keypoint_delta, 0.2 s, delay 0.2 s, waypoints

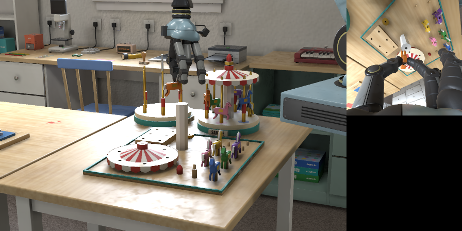R 13 329 1705, -5 99 -13, 45 -9 -89, 5, tips 0 -15 175, 30 95 177, 0 14 178, -30 95 177. Base. Camera 575, 0 26 97, 100 1 0

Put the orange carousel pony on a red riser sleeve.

R475477660500499505482500511t500511496i500500500m500484492r500500500 B499500500
